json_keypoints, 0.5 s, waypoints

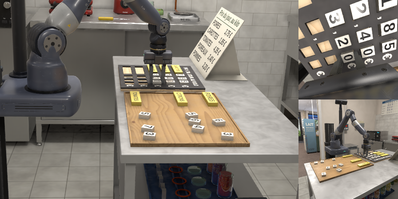R 477 210 32, 1 1 -100, 100 1 1, 35. Base. Camera 266 -1739 594, 9 95 -31, 100 -8 4
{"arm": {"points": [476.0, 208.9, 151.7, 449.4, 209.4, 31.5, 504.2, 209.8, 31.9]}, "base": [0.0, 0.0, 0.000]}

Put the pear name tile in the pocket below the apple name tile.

{"arm": {"points": [477.0, 208.4, 152.4, 444.8, 208.8, 32.2, 510.6, 209.2, 32.6]}, "base": [0.1, -0.1, 0.000]}
